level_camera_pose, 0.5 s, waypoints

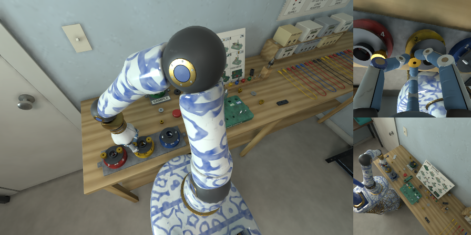R -189 599 274, 10 100 1, 99 -10 3, 16, tips 0 -12 145, 18 3 145, -13 12 146. Base. Head -22 55. Camera 675, 0 82 57, 100 0 0
R453650319510600501599490503016t500500500i500500500m500500500 B500500500 E500500

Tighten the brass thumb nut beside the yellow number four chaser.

R453650319510600501600490502000t500503499i493503498m503493497 B501500499
